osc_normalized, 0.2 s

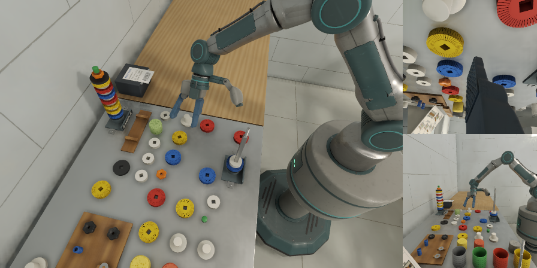R 597 167 71, -11 57 -82, -99 -6 9, 72. Camera 384 591 714, 21 -51 -83, -90 -44 4

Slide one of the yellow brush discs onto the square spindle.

[-0.001, 0.131, -0.104, 0.000, 0.000, 0.000, -0.60]
